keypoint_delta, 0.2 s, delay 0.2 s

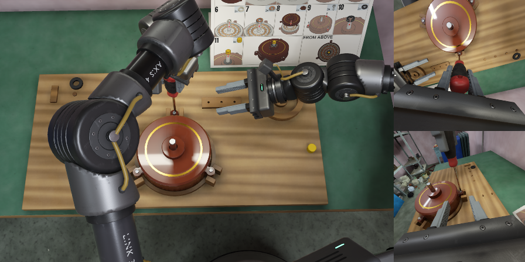R 59 949 455, -92 39 -2, -2 0 100, 46. L -57 857 455, 0 100 0, -87 0 50, 33. Base. Camera 1088, 0 93 37, 100 0 0

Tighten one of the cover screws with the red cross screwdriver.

R500500500500500500500500500 L498504499528499483471499515 B500500500
